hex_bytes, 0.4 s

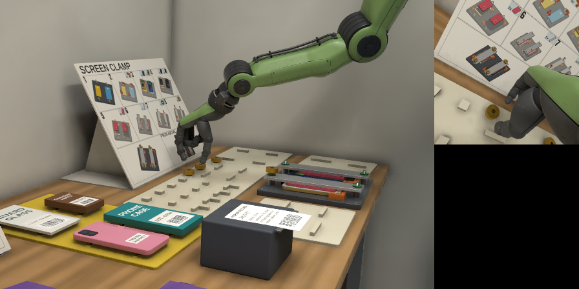R -46 296 1276, 0 100 1, -89 -1 46, 22, tips 15 21 124, 15 73 125, 6 43 74, -10 40 66. Base. Camera 345, 1 20 98, 100 -4 0

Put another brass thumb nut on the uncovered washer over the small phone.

86482B91F8128157B1C46800800800800800800800800800800800800800800800
